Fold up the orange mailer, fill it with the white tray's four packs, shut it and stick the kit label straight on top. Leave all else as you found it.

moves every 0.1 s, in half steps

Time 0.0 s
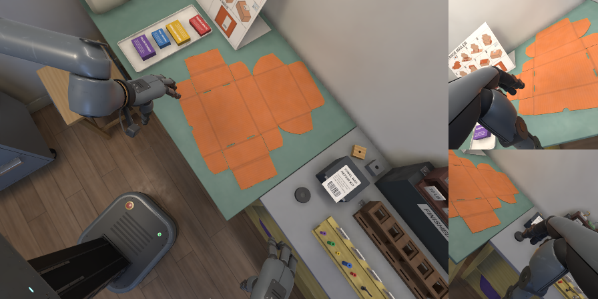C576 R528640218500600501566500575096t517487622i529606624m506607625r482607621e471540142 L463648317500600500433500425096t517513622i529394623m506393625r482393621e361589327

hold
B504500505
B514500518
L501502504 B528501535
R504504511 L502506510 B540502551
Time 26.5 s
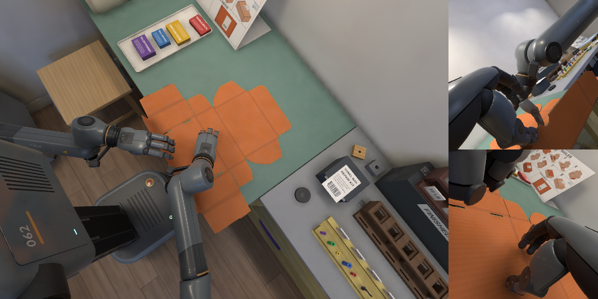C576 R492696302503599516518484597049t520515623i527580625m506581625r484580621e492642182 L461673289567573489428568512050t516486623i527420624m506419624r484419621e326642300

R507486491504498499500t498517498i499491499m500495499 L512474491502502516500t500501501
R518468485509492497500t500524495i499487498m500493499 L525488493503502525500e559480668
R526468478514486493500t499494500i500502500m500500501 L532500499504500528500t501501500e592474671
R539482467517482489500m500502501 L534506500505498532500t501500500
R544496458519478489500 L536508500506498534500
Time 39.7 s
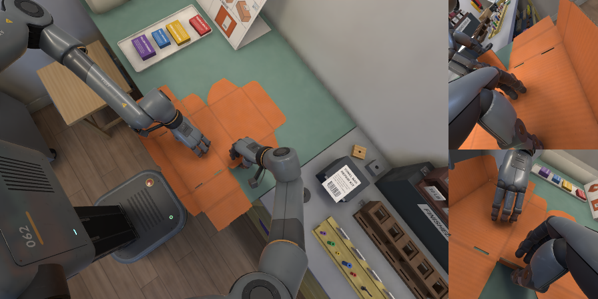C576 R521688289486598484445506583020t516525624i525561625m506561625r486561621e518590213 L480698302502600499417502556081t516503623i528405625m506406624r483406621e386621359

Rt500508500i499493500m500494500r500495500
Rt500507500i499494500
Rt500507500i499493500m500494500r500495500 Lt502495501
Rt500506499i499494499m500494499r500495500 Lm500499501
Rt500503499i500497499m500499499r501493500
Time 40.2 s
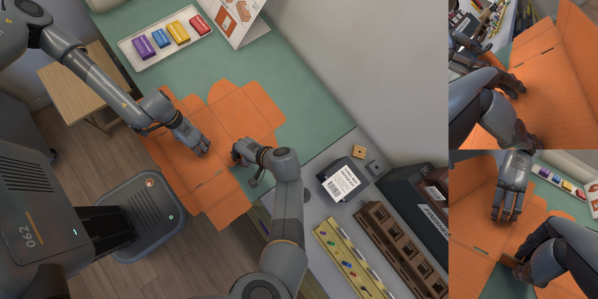C576 R521687290486598484445506583005t517533624i524554625m506554625r487555621e518590213 L480698302502600499417502556081t516503624i528405625m506405624r483406621e386621359

Rt501508498i500495498m500499499
Rt502514495i499493497m500497498r500497499 Lt501495501i500501500m500501500
Rt502520493i499491496m500496498r500495498 Lt501491501i500504500m500503500
Rt502518493m500496498 Lt501485501i500507501m500505500
Rt502518493i499490496m500495498
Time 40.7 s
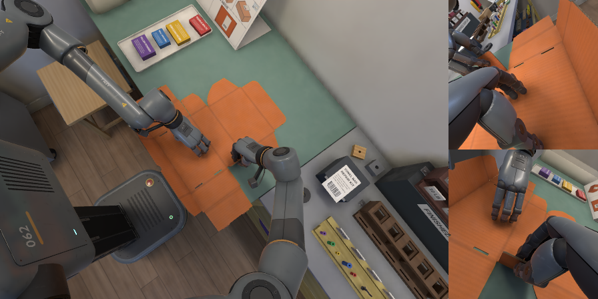C576 R521687290486598484444506583000t517536623i524550624m506552624r487552622e518590213 L480698302502600500417502556079t516502624i528409625m506405624r483406621e386621359

Lt501487501m500504500
L495526504497500499500t501490501i500502500m500502500
R503502501 Lt501493501i500501500m500500501
Lt501495501i500500499
Lt501496500m500499500
Li500498500m500498500
Lt501497500
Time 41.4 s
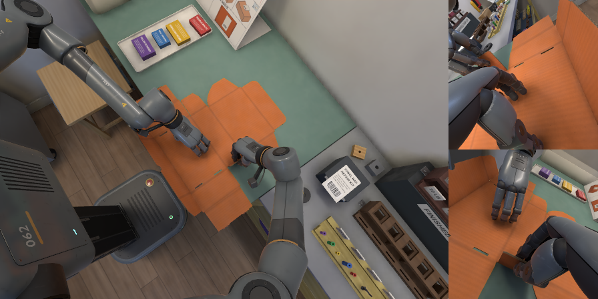C576 R521687290486598484444506583000t516536623i524550624m506552624r487552622e518590213 L480698302502600500417502556078t516502623i528408625m506408624r483406621e386621359

R504504501
Lt500497501i500498500
R505504502 Lt500498501
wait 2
L495528504
L495530504t501498500m500497500
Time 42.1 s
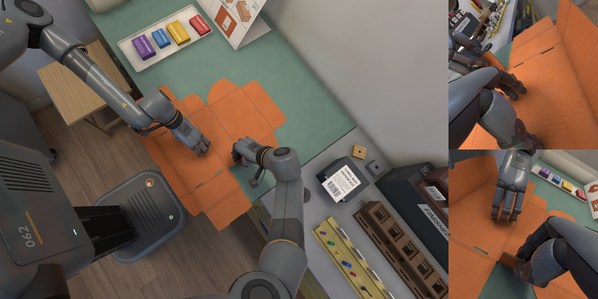C576 R521688290486598484444506583000t517536623i524550624m506552624r487552622e518591213 L480698302502600500417502556078t516502624i528407625m506408624r483406621e386621359

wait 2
Lm500498501
hold
R503502501
R496500501499498498500
R490498502498496494500
R484494497499500492500
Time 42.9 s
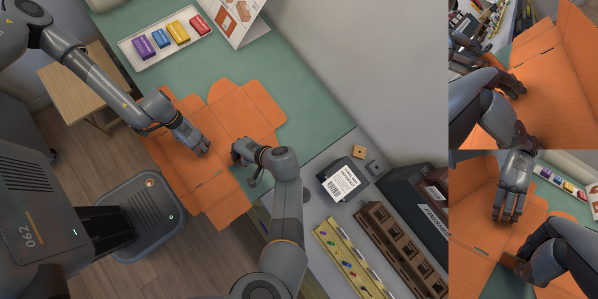C576 R520687290489598484443507582000t516536623i524550624m506552624r487552622e518589213 L480698302502600499417502556080t516504623i528407625m506407624r483406621e386621359

R480492492501504491500
R477492489502504493500
R476492487502506493500
R474492486502508493500
R472494487504508494500
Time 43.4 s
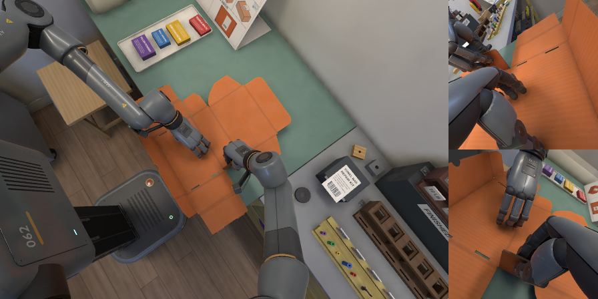C576 R515685286497599486448510585000t517536623i524550624m506551623r487550621e518583206 L480698301502600499418502557083t517505623i528406625m506406624r483406621e386621359

R471496485507506495500
R473498484507504495500
R471504485508506497500t503518494i499489495
R472506487508506497500 Lt500493501
R480506492 Lt500491502i500501500m500500501
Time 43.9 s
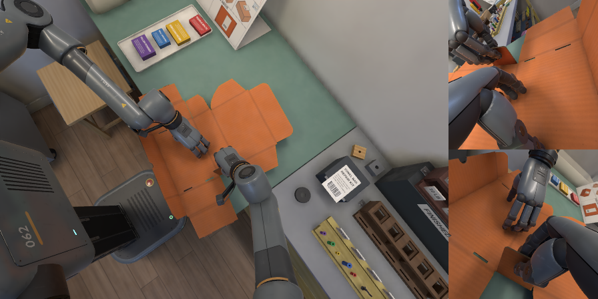C576 R508685282502600494453506588000t517536623i524551624m506550623r487549620e518580198 L480698301502600499418503557085t517507623i528406625m506406624r483406621e386621359

Ri499487494m500498499r500499500 L498528511t500488502i500503500m500501501
R496506499499500503500 Lt500486502i500504500m500502501
Lt499483502i500504500
Lt499484502
Lt499485502
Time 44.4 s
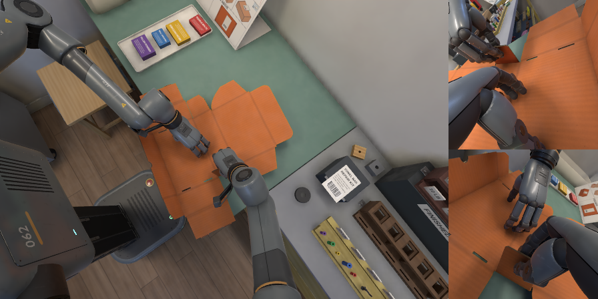C576 R508685282502600494454506589000t517537623i524551624m506551623r487549621e518580197 L480698302502600499417503556085t518507623i528408625m506405624r483406621e386621359

R496508501497498503500 L497526510t499487502i500501501m500502501
R505512502492498513500 L498518505t499489502m500501501
R513518506488500526500 L501506502t499486501i500503500m500505500r501508500
R515518507487500530500 L503492501t500480501i500507500m500508500
R515514505488498526500 L503482501499500498500t501474500i499510500m500509500
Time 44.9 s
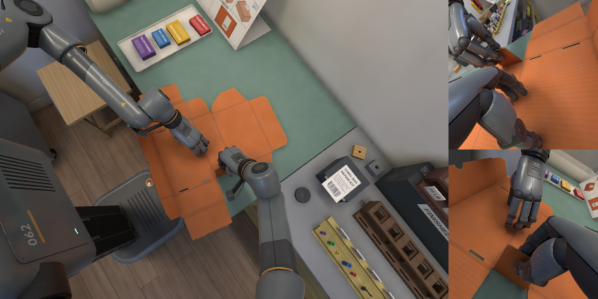C576 R510688283485598486453505588000t518537623i524551624m506551624r487549621e518585201 L480696302502600499417502556064t517492624i527413625m506411624r484413621e386621359

R510506505495498515500 L502480495497500497500t501478499i499511500m500508500r500504500
R506504504499498504500 L503486490497500497500t501482498i499512499m500509500r501507500
R503504503500498500500 L504494494t499504500i500499499m500501500
L504498499499500498500t499504500i500501499m500503500
Lt499501501i500505500m500505500r500505500
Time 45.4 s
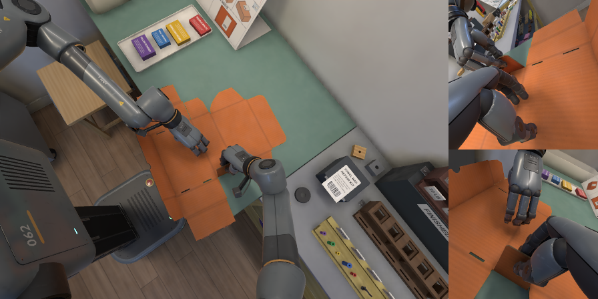C576 R511688283481597484451505587000t518537623i524551624m506551624r487549621e518587204 L480694300504600497417505556044t517480623i526421624m506419624r484420621e385620360

Lt500498500i500505500m500505500r500505500
R500500500 L500500500t500497500i500504500m500505500r500505500
Lt500497500i500505500m500505500r500505500
Lr500505500
Rt501516494i499486493m500497498 Lt500497500i500504500m500504500r500505500
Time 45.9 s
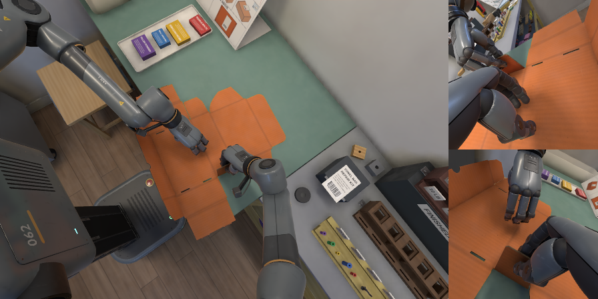C576 R511687283481597484451505587000t518537623i524551624m506551624r487549621e518587204 L480694300504600497417505556030t517475624i526430625m506427624r485428621e385620360

Lt500497500i500504500m500504500r500505500
Lt500497500i500504500m500504500r500506500
Lt500497500i500504500m500504500r501506500
Lt500497500i500505500m500504500r501506500
Lt500497500i500505500m500504500r501506500
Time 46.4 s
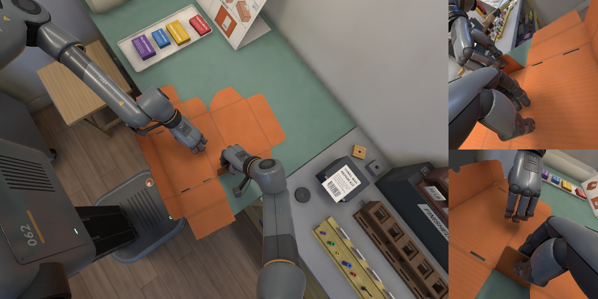C576 R511688283481597484451505587000t517537623i524551624m506551623r487549621e518587204 L480694301504600497417505556020t517471624i525436625m506433624r486437621e385620360

R510498511500494500500 L509498490496500495500t500496500i500505500m500504500r501506500
R523496523497488499500 L522498479492498490500t500496500i500505500m500504500r501506500
R525496527497486499500 L526498478491498488500t500496500i500505500m500504500r501506500
R521498522500486500500 L524500483491498488500t500496500i500505500m500504500r501506500
R517498517500490500500 L520500484492498490500t500496500i500505500m500505500r500505499
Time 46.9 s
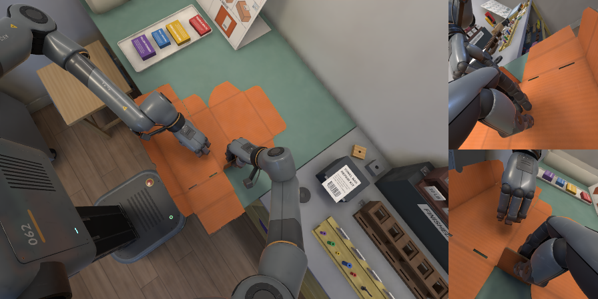C576 R517687289483597482442506582000t517536623i524551624m506551623r487549621e518589211 L486693296513599490417516554008t517465624i524444625m506439624r487446621e385625357

R514498516500490500500 L519500482494498489500t500495500i500505500m500505500
R512498517500490500500 L519500482494500489500t500495500i500504500m500505500r500502500
R511500513500492500500 L518500485494502489500t500495500m500505500
R508500510 L517500483494502489500t500496500m500505500
R505500507499496498500 L514502484495504491500t500497499i500503499m500501500
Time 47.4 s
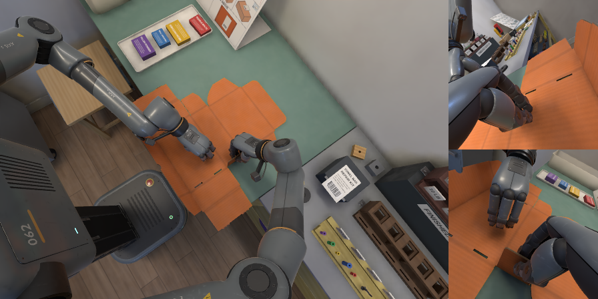C576 R519687292485597481437505578000t517536623i524551624m506551623r487549621e517592217 L492693291522596484420527553000t517460624i524447625m506447625r487449621e386631354

R503500503 L511500483495506491500t501489496i499507497m500502499
L509498484497506491500t502485494i499510496m500503498
L506504487497504492500t501494498i500504498m500501499
L503510490496504495500t501497499i500503499m500499500
L502512493t501498499i500502499
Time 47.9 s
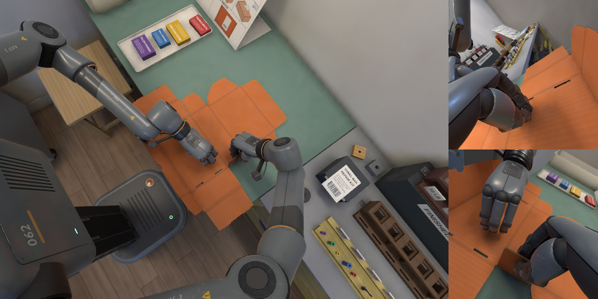C576 R520687293485597480436506577000t517536623i524551624m506551623r487549621e517592218 L494694287527594480424534556000t516458623i524447625m506447624r487449621e388632353

L501512497
L500514500
L500516500
L500516500
Rt500517494r500499500 L498516501t501497499i500504499m500501500
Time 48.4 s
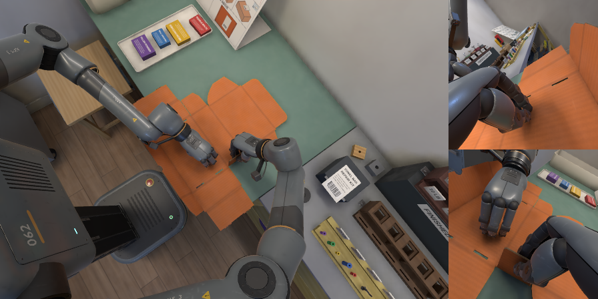C576 R520687292486597480436506577000t517536623i524551624m506551623r487549621e517592218 L494697287528594479425534556000t517456622i524447625m506446624r487449621e388634352

R500498500501500502500 L498520501t501490496i499509497m500503499
L498522501t502484493i499513495m500506498
L500522500
L500522500
hold
hold
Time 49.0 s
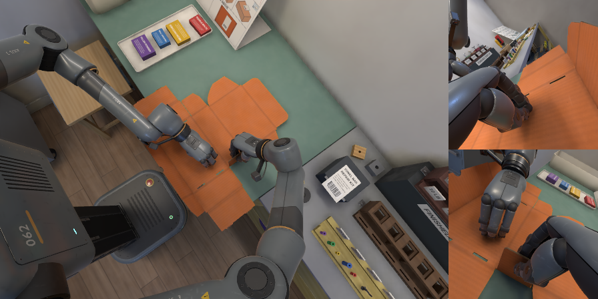C576 R520687292485597481436506577000t516536623i524551624m506551623r487549621e517592218 L494698287528594479425535556000t516452620i524446625m506447624r487449621e388634351

L498526501i499514494
L498530501
Lt503487495
Li499514494
hold
L501530502t503487495
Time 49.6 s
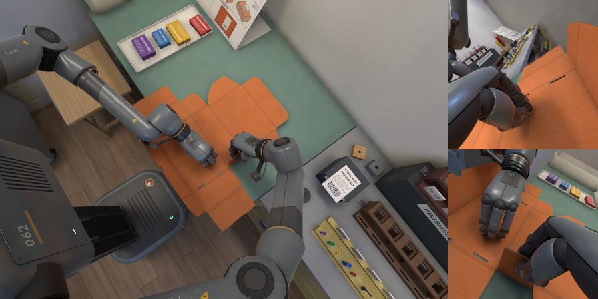C576 R519687292485597481436506577000t516536623i524551624m506551623r487549621e517592218 L494698287529593479425536556000t516452620i524446625m506446624r487449621e388634351

hold
L501534502
Rt502518493i499486493m500498499 L501536502
L499536503
hold
hold
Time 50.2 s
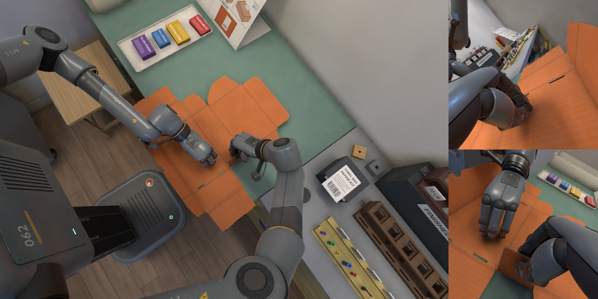C576 R519687292486597481436506577000t516536623i524551624m506551623r487549621e517592218 L494698287529593479425536556000t516451620i524445625m506446624r487449621e388634351

L499538503
L499540503
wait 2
R507502502497502503500t501513496i499489495m500499500r500501500
R512502504492502507500t501510497i499491496m500501501r500501501
R518502504488504513500t501508498i499493497
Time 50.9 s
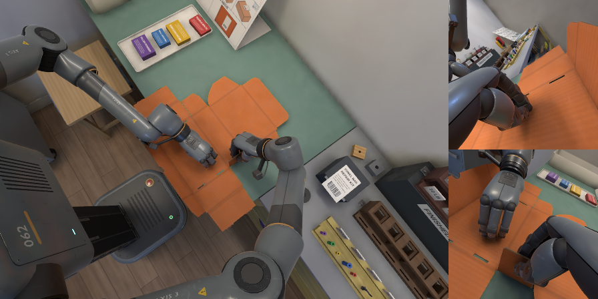C576 R520687292482596477437507577000t517536623i524551624m506551624r487550622e516593219 L494698287530593479426536556000t516451620i524445625m506445624r487449621e388635351

R525500506485506518500t501506498i500494497
R528498507482508519500t500505498i500495498r500499500
R529496509483508517500m500501500r500498499
R524496508487506511500t500505498r500497499
R520496508492504507500i500497499m500499499
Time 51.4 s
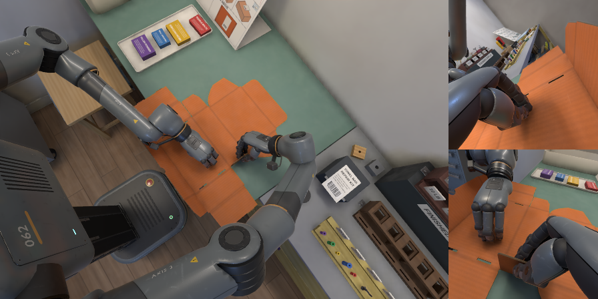C576 R524686293467588466440508580001t517534623i524550623m506553624r487552623e512604230 L495698287530593479426537556000t516450620i524445626m506445624r487449621e389635351

R515498505495502504500t500505499
Ri500499500m500499500
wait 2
Rt500509497i500497498m500499499 L492542501t504485493i498518493m500508497
R511500502501500497500t502521492i499490495m500496497r500494497 L492544501t506474485i498525488m500512495
R508496497509500488500t504533485i499484492m500492496r501492496 Lt506473483i498526487m500512494
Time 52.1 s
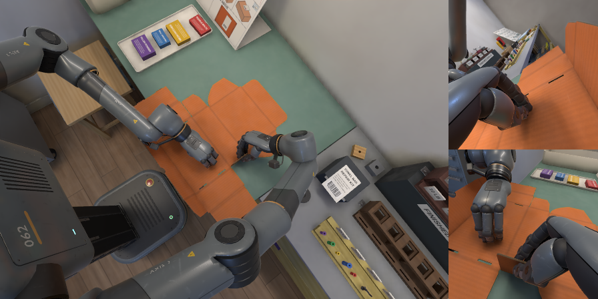C576 R524686293465587465440508580000t517535623i524549623m506551623r487552623e510606231 L495698287531593479426537556000t516450620i524445626m506445624r487449621e388635351

R504488492515498477500t505536481i498481490m500491495r501491496
R496482489520498472500t506536482
R490482489521502469500i498480489m500490495r501490495
R485482488523502468500
R484482485523502468500t506536481
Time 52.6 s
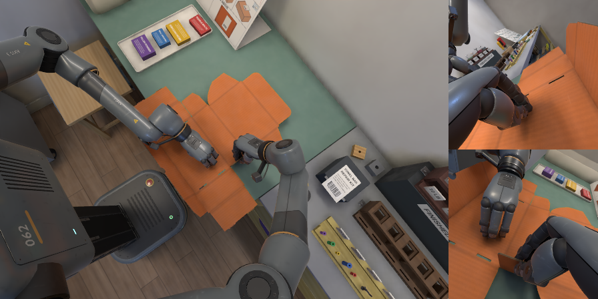C576 R521684290488597480442510581000t516536623i524548623m506551624r487552623e518588214 L495698287531593478426538555000t515449620i524446625m506445624r487449621e388635351

R482484485523502468500
R479486484523502468500
R479488484521502471500
R477490483522502473500
R477492483520504474500
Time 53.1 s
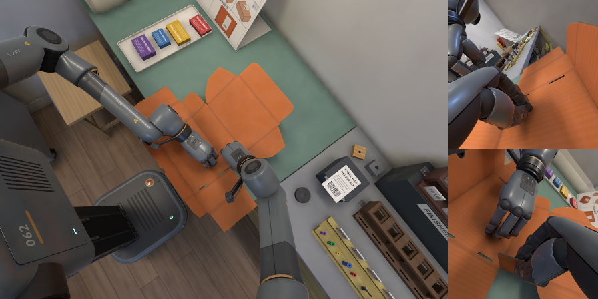C576 R516682286516599500446509584000t516536623i524549623m506551624r487552623e518579198 L495698286530593477426538555000t515449620i524446625m506445624r487449621e389635351

R478494487517504477500
R487494492510502486500
R495494498
hold
hold
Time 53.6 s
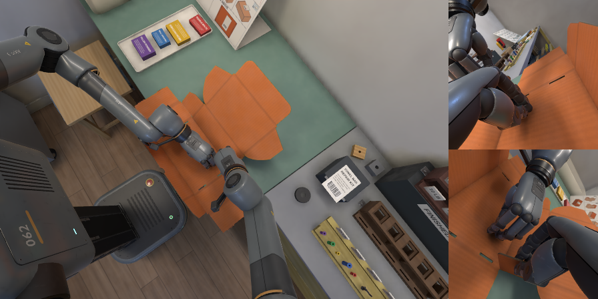C576 R513682284526596507448508585000t516536623i524549623m506551624r487552623e517576195 L495698286530593477426538556000t515449620i524446625m506445624r487449621e389635351

R491500493504502494500t507535482i499482490m500492495r501490495
R481504483509504488500t507533484i499483491m500492496
R476508481509506490500t507532485
R476512481507506495500t506531485i499484492m500493497
R476516481504504501500t506531486r501491496
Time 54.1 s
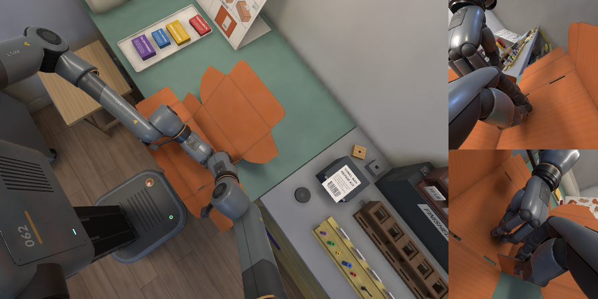C576 R509683281534593512452506587000t516536623i524549623m506550623r487551622e517574194 L494698285530593477426538556000t515449620i524446625m506445624r487449621e389635351

R478520480504504505500t506530486i499485492m500494497r501492496
R479526478503506508500
R480530480501506508500i499485493r500494497
R483532483498506511500i499486493m500496498r500496498
R491532486495504515500t505531486m500494497r500498499
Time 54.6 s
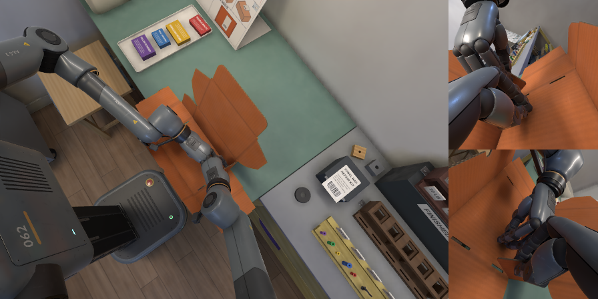C576 R505686279534593516454501589000t515535623i524548624m506549622r487549619e517578190 L494698285530592477426538556000t515449620i524446625m506445624r487449621e389635350

R495530487493502515500r500499500
Rr500499500
R498526490495502508500r500499500
hold
hold
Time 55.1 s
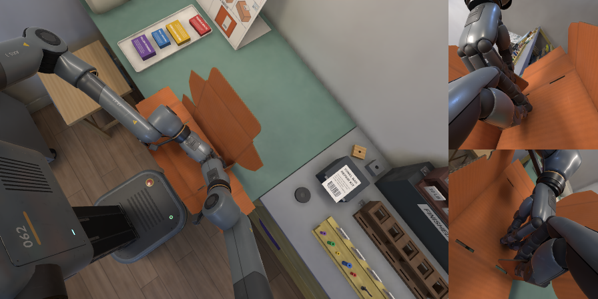C576 R504686278531594516455500589000t514535623i524548624m506549622r487551619e516580188 L494698285531592477426539555000t515449620i524446625m506445624r487449621e388635350

R502530493488502519500t506528488i499487494m500495499r500500501
R505536492481502530500t505525490i499489495m500496499
R511544494480502533500t505522492i499490496m500497500 Lt506479489i498522490m500511496
R514550497482500532500t505520493i499492496 Lt504487492i499517493m500508497
R515554499485500524500t504519493m500498501 Lt503494496i499513495m500506498
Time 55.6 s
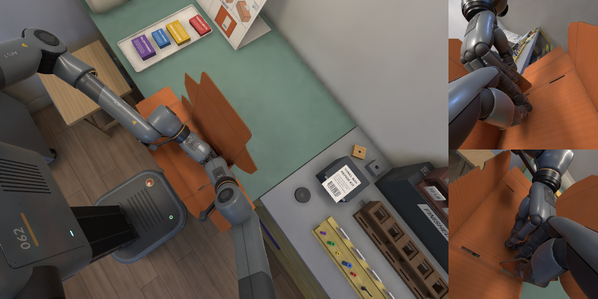C576 R504688277512599507455499589000t515535623i524548624m506549621r487552620e516587186 L494698286532592478426539555000t515449620i524445626m506444625r487449621e388635350

R517556500488502515500i499493496 Lt504483490i498520491m500510496
Rt503518494i500494497 Lt506474483i498526487m500513494
R511508507498500501500 L511508507499500503500t506474484
R511508507498500501500 Lt507474485i498527487m500514494
hold
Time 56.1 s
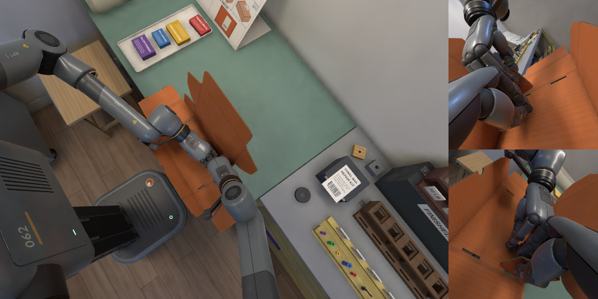C576 R505688279507600506455498590000t515535623i524549624m506549622r487552621e516588186 L495698287533591476427541554000t515449619i524447625m506445624r487449621e387636350

hold
R501514496 L497508499t507474484
R502514495 L499508498
Lt506477485i498521489m500511494
Rt503516495 Lt505484490i499517492m500509496
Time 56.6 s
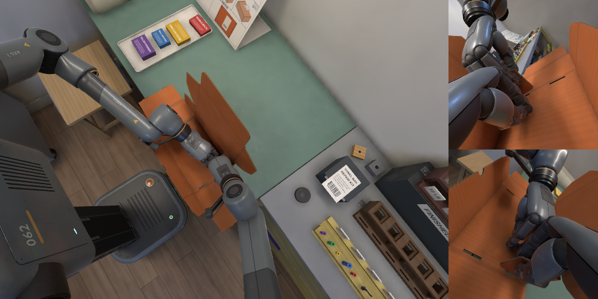C576 R505688278507600505455498589000t515535623i524549624m506550622r487552621e516588186 L495698287532592477426540555000t514449620i524448625m506445625r487449621e387636350

Ri499494497m500498500 Lt503491494i499512495m500506497
L498508501t502498498i499507498m500503499
L495504504t501505501i500502500m500501501
L487498511t500507501i500501500m500500501
R501514497500500500500 L480492520501498504500t501502500i500503499m500501499
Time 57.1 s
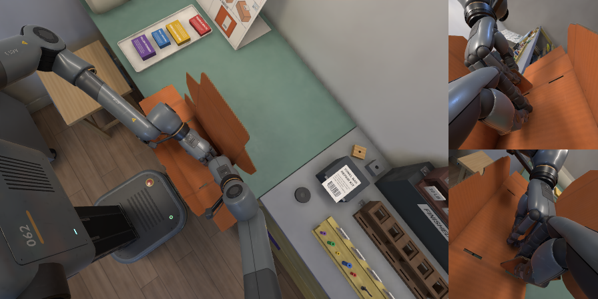C576 R505689278507600505455498589000t515535623i524549624m506550622r487552621e516587186 L493697288531592478426539555000t514456620i524448625m506445626r487449621e386635351

R500514494503504484500 L471484532502496506500t502493498i499508497m500503498
R498516490506506470500 L462478541505494509500t504486495i499509496m500505497
R500514494498504490500 L456476548506492511500t504486496
R506516498487500522500 L456476548506492511500t504487496
R508524499487498528500 L466482540505492509500t505488496
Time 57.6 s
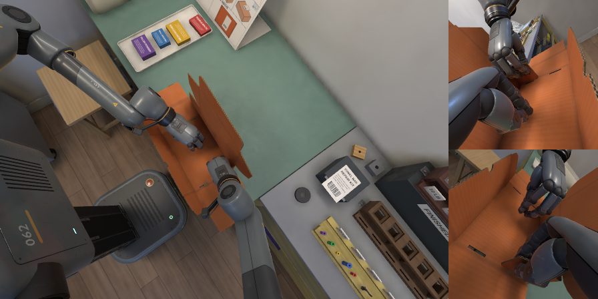C576 R505690278510599503457502590000t515535623i524549624m506550622r487552620e517585188 L482691300525595484420530551000t513455621i524452624m506445625r487449621e376625357

R509532497493500517500 L480490526503494508500
R507528495497500510500 L491496512501498504500t504495499i500502499m500503499
Lt503501501i500498501m500501500
Lt503501500
Lt502501500m500501499
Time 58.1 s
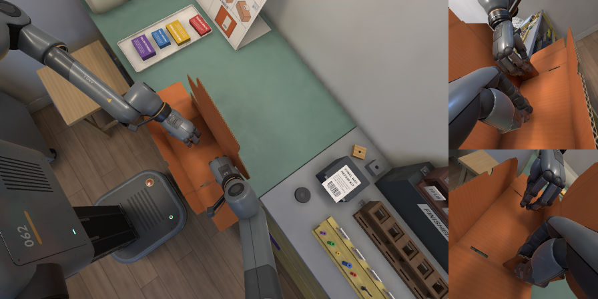C576 R506691278505600502456500590000t516535623i524550624m506550622r487551620e517589188 L479690303524596486418528550000t514456621i524449625m506445625r487449621e373622358

hold
hold
L505504502
L508504504
Lt501501500
Li500500499m500502499
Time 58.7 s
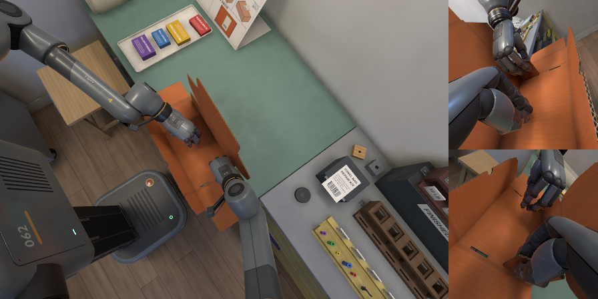C576 R506691278505600502456500590000t516536623i524550624m506550622r487551620e517589188 L480690303524596486418528550000t514457621i524449625m506445625r487449621e373622358

hold
hold
R502524495t503519493i499491496m500497500r500499500
Rt505529487i499485493m500494499r500498499
R499522492496498501500t506533484i499482491m500493498r500497499 L500504500i500497501
R494522489496496501500t506533484 L496502495500498500500t501500500
